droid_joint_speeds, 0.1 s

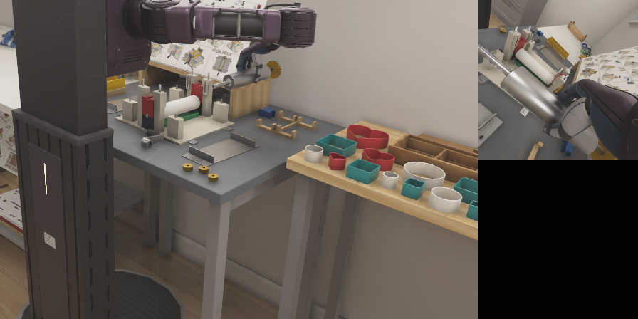R joints 101 68 -106 113 121 -59 -56, 404 -187 991, 0 0 -100, 0 100 0, 36, tips 13 15 104, 18 63 105, 4 64 105, -10 65 102, -23 67 92. Torso joints 673. Base. Camera -863 -1088 1415, 74 53 -40, 61 -79 8

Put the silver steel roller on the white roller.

[0.17, -0.12, 0.04, 0.81, -0.40, 0.33, 1.03, 0.74, 0.000, 0.000, 0.000, 0.000, 0.000, 0.000, 0.000, 0.000, 0.000, 0.000, 0.000, 0.000, 0.000, 0.000, 0.000, 0.002, 0.000, 0.000, 0.00]
